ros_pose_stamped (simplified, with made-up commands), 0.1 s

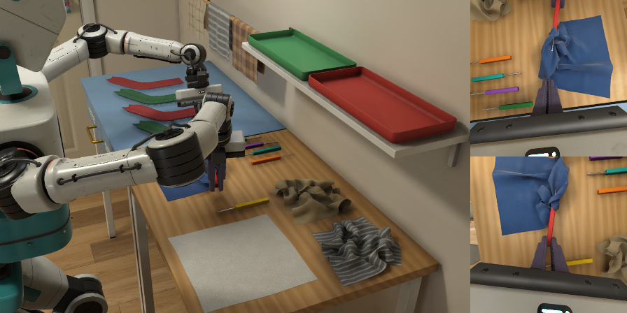R 496 -79 819, 8 26 -96, 96 -27 1, 10. L 551 134 819, 0 -38 -92, -100 0 0, 2. Base. Camera 96 -1138 1554, 34 80 -50, 92 -39 0
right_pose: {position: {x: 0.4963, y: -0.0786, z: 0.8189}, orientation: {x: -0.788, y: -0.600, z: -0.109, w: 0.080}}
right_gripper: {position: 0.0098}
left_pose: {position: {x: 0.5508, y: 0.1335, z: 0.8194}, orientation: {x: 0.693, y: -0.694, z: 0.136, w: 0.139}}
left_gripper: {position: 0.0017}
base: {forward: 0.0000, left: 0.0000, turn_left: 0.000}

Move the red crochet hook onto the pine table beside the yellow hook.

right_pose: {position: {x: 0.4945, y: -0.0854, z: 0.8190}, orientation: {x: -0.789, y: -0.601, z: -0.106, w: 0.078}}
right_gripper: {position: 0.0002}
left_pose: {position: {x: 0.5518, y: 0.1363, z: 0.8191}, orientation: {x: 0.694, y: -0.694, z: 0.135, w: 0.137}}
left_gripper: {position: 0.0033}
base: {forward: -0.0001, left: 0.0000, turn_left: 0.000}
